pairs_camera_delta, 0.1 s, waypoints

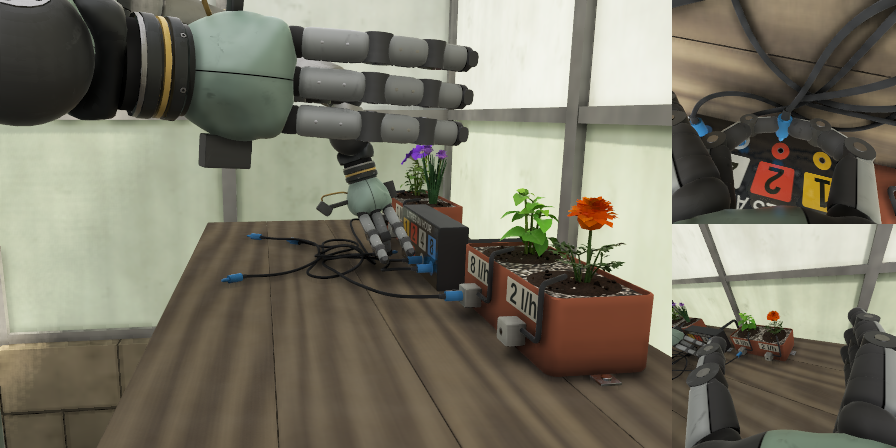R 33 -95 417, 86 -2 50, 50 21 -84, 126, tips 0 -75 145, 23 74 147, 0 74 147, -23 74 147. L 88 61 1046, 27 96 5, -16 -1 99, 6, tips 0 12 127, 23 -104 128, 0 -11 130, -23 -103 129. Base. Camera 1099, 0 -98 -19

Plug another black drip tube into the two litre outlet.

R: position x=+0 y=+0 z=+0 rotation rx=+0.0 ry=+0.0 rz=-0.1 | L: position x=+16 y=-3 z=+4 rotation rx=+0.2 ry=-0.6 rz=-2.3 grip=-6 thumb thumb_x=+0 thumb_y=-21 thumb_z=-15 index index_x=+0 index_y=-1 index_z=-1 middle middle_x=+0 middle_y=+34 middle_z=-32 ring ring_x=+0 ring_y=+0 ring_z=+0 | base forward=+0 left=+0 turn_left=+0.0
